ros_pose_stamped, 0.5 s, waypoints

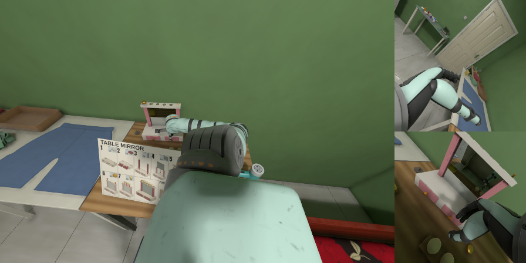R 255 -595 122, 10 10 -99, 26 -96 -7, 30, tips 13 18 105, 18 61 105, 3 61 105. L 407 108 363, 48 -88 1, -84 -46 29, 81, tips 13 10 103, 18 -89 104, 3 -89 105. Base. Head -80 45. Camera 29 -82 721, 9 -70 -71, -98 -17 5
right_pose: {position: {x: 0.2553, y: -0.5952, z: 0.1225}, orientation: {x: -0.989, y: -0.129, z: -0.057, w: 0.044}}
right_gripper: {position: 0.0304}
right_thumb: {thumb_x: 0.0128, thumb_y: 0.0178, thumb_z: 0.1048}
right_index: {index_x: 0.0179, index_y: 0.0606, index_z: 0.1049}
right_middle: {middle_x: 0.0033, middle_y: 0.0609, middle_z: 0.1055}
left_pose: {position: {x: 0.4066, y: 0.1080, z: 0.3631}, orientation: {x: 0.651, y: -0.264, z: 0.552, w: 0.449}}
left_gripper: {position: 0.0806}
left_thumb: {thumb_x: 0.0127, thumb_y: 0.0103, thumb_z: 0.1033}
left_index: {index_x: 0.0178, index_y: -0.0890, index_z: 0.1043}
left_middle: {middle_x: 0.0034, middle_y: -0.0895, middle_z: 0.1053}
base: {forward: 0.0000, left: 0.0000, turn_left: 0.000}
head: {pan: -1.396, tilt: 0.777}

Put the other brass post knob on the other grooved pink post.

right_pose: {position: {x: 0.1429, y: -0.6505, z: 0.1324}, orientation: {x: -0.999, y: -0.044, z: 0.000, w: 0.002}}
right_gripper: {position: 0.0300}
right_thumb: {thumb_x: 0.0130, thumb_y: 0.0177, thumb_z: 0.1048}
right_middle: {middle_x: 0.0034, middle_y: 0.0606, middle_z: 0.1055}
left_pose: {position: {x: 0.4062, y: 0.1083, z: 0.3630}, orientation: {x: 0.651, y: -0.264, z: 0.552, w: 0.448}}
base: {forward: -0.0002, left: 0.0000, turn_left: 0.000}
head: {pan: -1.395, tilt: 0.777}
